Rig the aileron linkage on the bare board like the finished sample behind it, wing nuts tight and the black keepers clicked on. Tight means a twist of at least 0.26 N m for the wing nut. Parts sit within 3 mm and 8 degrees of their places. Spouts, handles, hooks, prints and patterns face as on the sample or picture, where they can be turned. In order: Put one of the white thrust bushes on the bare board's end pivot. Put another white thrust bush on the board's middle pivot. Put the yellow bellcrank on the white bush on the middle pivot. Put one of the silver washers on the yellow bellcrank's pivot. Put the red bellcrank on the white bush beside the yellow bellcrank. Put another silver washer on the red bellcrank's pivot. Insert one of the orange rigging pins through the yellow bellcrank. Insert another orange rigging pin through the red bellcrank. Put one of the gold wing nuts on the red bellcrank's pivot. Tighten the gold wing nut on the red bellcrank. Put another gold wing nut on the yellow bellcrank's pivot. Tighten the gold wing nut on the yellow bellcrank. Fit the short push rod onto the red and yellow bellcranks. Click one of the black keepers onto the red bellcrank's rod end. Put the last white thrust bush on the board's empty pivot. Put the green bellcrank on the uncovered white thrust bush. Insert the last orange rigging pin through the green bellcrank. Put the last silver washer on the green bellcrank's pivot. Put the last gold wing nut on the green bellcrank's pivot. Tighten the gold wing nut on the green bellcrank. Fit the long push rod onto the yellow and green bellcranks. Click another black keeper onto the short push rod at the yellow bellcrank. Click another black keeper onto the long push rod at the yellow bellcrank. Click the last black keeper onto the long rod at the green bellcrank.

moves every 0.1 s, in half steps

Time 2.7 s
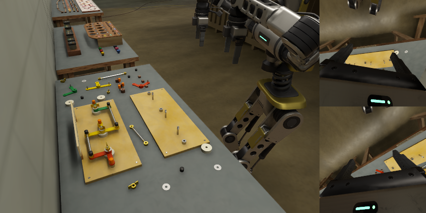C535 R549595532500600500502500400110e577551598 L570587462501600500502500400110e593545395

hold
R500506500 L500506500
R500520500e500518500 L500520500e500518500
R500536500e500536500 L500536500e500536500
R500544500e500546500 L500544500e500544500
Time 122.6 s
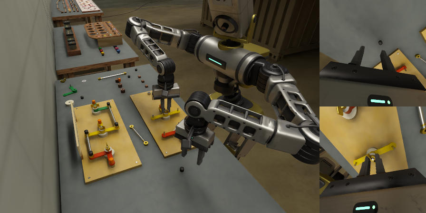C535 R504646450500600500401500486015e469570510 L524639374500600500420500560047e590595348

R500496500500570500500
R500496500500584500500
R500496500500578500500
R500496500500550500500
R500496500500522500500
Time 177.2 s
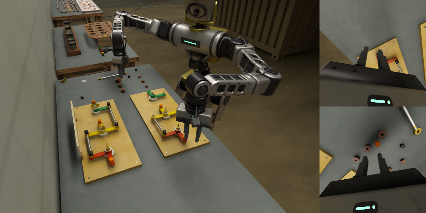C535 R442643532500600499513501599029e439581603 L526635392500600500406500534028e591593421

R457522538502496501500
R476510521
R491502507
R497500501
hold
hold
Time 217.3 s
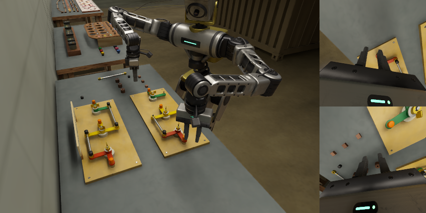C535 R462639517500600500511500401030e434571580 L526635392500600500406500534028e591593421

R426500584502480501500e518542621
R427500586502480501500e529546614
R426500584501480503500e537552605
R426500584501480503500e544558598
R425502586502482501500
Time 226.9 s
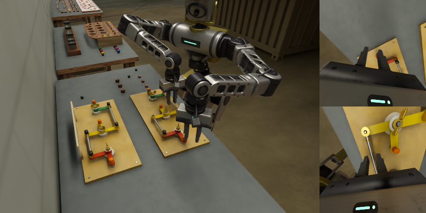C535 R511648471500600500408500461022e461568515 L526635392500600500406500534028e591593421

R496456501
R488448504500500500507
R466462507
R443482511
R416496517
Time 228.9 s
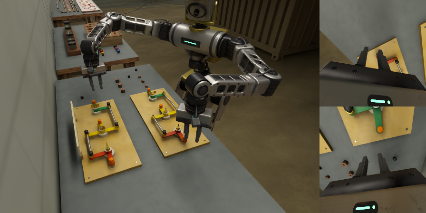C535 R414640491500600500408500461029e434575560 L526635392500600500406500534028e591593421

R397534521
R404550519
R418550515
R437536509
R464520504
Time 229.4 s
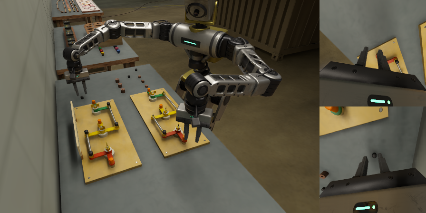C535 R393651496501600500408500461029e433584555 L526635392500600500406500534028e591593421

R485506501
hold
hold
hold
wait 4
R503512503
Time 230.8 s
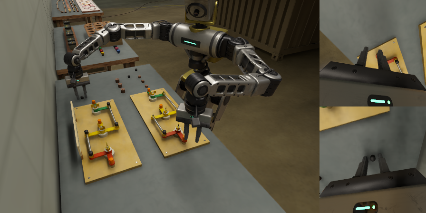C535 R392657497500600500408500461029e433587555 L526635392500600500406500534028e591593421

hold
R500500500500500500477
hold
hold
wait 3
R500486500
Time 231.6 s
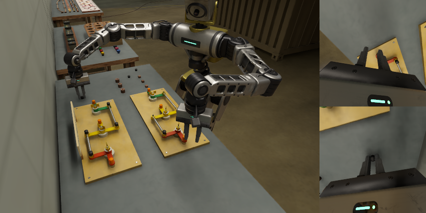C535 R392657497500600500408500461014e433587555 L526635392500600500406500534028e591593421

R503470499
R516446491
R536430481e503454503
R563436467
R582454455
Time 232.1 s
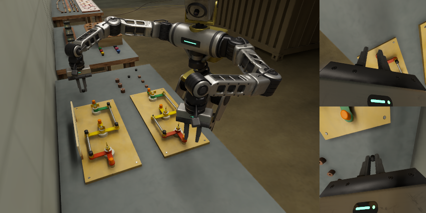C535 R400643493500600500408499461014e434578556 L526635392500600500406500534028e591593421

R593478448
R597492448
R600500446
R598500446
R598500446
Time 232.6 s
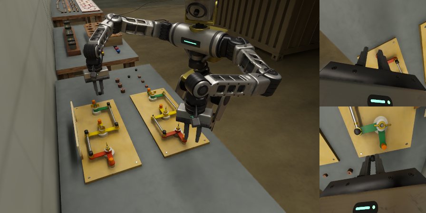C535 R425641479500600500408500461014e436574549 L526635392500600500406500534028e591593421

R597500448e521488448
R597500448e525486447
R597500448
R600500446
R600500446
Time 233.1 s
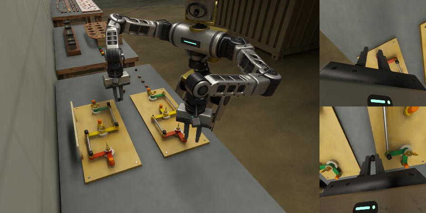C535 R452641464500600500408500461014e443572535 L526635392500600500406500534028e591593421

R598500446
R597502448
R597500448
R597500448
R587502452
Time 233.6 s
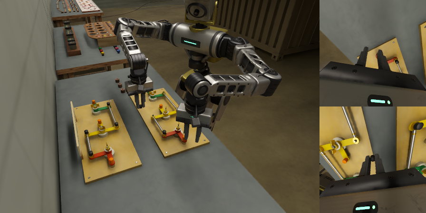C535 R478641450500600500408500461014e456573518 L526635392500600500406500534028e591593421

R574506460e555502454
R547512474
R524516485
R508514494
R503506499
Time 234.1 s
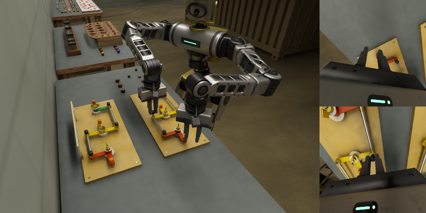C535 R490644444500600500408500461014e465574510 L526635392500600500406500534028e591593421

hold
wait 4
R498502499
R496504499
R498506499
R500508500
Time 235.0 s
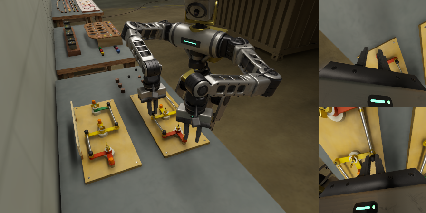C535 R489644444500600500408500461014e465575510 L526635392500600500406500534028e591593421

R500512500
R500516500
R500512500
R500508500
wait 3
R500516500
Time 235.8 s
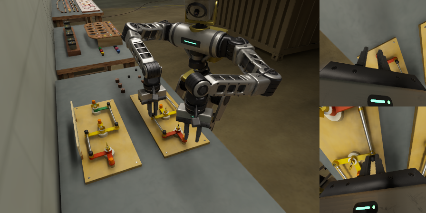C535 R489646444500600500408500461014e465576510 L526635392500600500406500534028e591593421

R500524500
R500532500
R500540500
R500544500
R498544499
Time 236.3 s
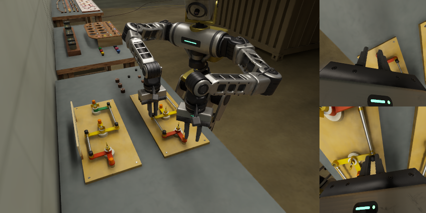C535 R489647444500600499408499461014e465577510 L526634393500600500406500534028e591593421

R498538499
R498528499
R498518499
R500510500
R500508500
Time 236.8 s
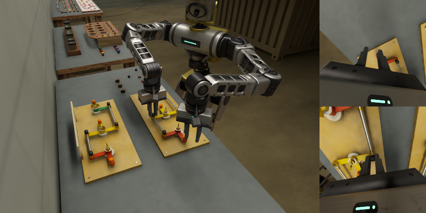C535 R489647444500600500408500461014e465576510 L526635392500600500406500534028e591593421

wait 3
R500500500
R500496500
R500494500
hold
hold
R500498500
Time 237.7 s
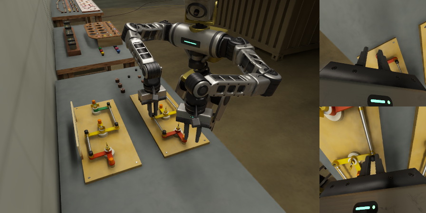C535 R489647444500600500408500461014e465576510 L526635392500600500406500534028e591593421

R500500500500500500514
hold
hold
hold
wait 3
R500488500 L497500503500504500500
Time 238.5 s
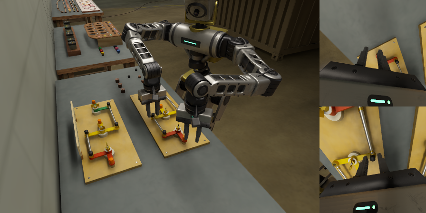C535 R489647444500600500408500461028e465576510 L526635392500600500406500535028e591593421

R499472502 L493500508500510500500
R495454507 L486500516497520501500
R491446518 L481500523497530501500
R483458543 L478500526497534501500
R473478569 L475500529497538501500
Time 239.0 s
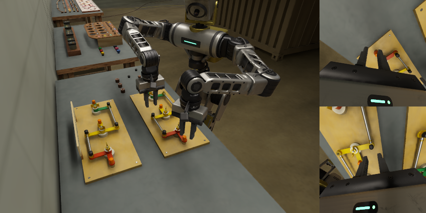C535 R487636450500600500408500461028e461570515 L521635397499600498417500556028e589593421

R465492587 L473500529497538501500
R459498598 L473500529497538503500
R457502603e441480589 L475500529497538503500
R456502605e447482594 L475500529497538503500
R459500604 L475498529499538502500
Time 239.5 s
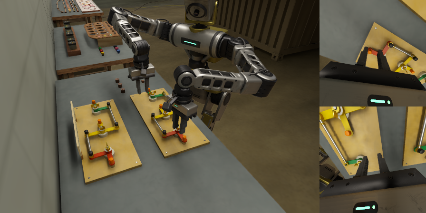C535 R476635477500600499408500461028e445564537 L514635405495600497442500581028e587594420

R459500604 L475500529499538502500
R457502603 L473500529499538504500
R456502605 L473500529499538504500
R456500605 L475500529499538504500
R457500603e487516619 L475500529499538504500
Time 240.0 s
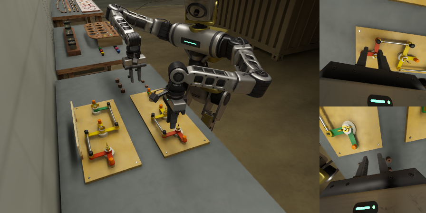C535 R466635502500600499408500461028e436566566 L508635412492600498471500596028e583594421

R457500603e497524622 L475500529499538502500
R457500603e506538625 L475500529499538502500
R457502603e518546629 L473500529499538504500
R457500603 L473500529501538504500
R459500598 L475500529501538503500
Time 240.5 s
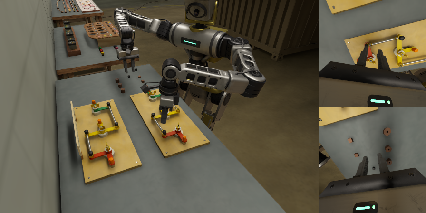C535 R454635532500600499408500461028e439577600 L500635421489599501510500600028e578594421

R462500588 L475500529501536503500
R472500566 L475500529501538504500
R481500542 L475500527501538504500
R489500519 L475500527501538503500
L473500529501538503500
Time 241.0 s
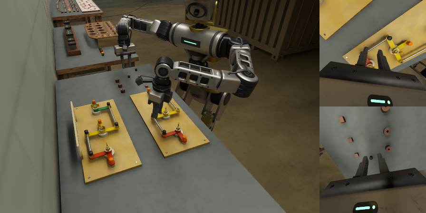C535 R449635545500600500408500461028e447590617 L494635428487599506543500590028e572595422

L473500529501538503500
L475502529501538503500
L475502529503538503500
L475500529503538503500
L475500529501536503500
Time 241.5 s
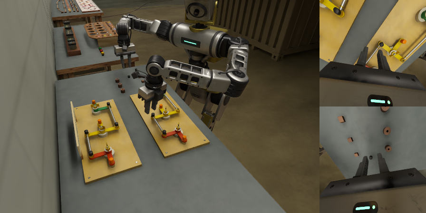C535 R448635545500600500408500461028e447589616 L487635436488598513572500569028e564596424

L475500529501538503500
L475500529504538501500
L475500529504538501500
L475500529502538501500
L475500529502538501500
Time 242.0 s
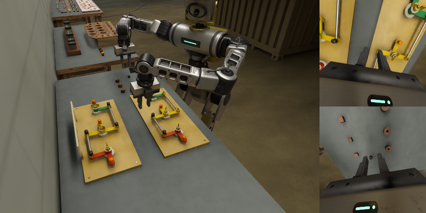C535 R448635545500600500408500461028e447589616 L480635444492598519592499540028e555596428

L473500529504538501500
L474500527504538501500
L475500527504538501500
L475500529502538501500
L474500531502536501500
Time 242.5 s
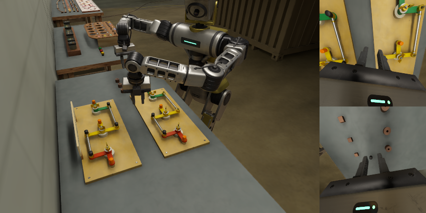C535 R448635545500600500408500461028e447589616 L473635452499597524600500505028e545595434

L475500529504536501500
L479500524504532501500
L483500519502526501500
L490500511500516500500
L496500505
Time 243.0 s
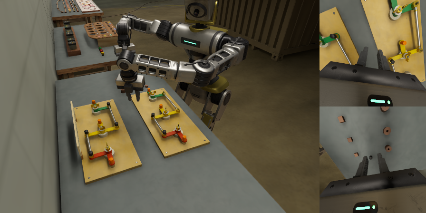C535 R448635545500600500408500461028e447589616 L468635457504597525598500482028e537594440

L498500499500502500500
L500500500
hold
hold
hold
B499500494
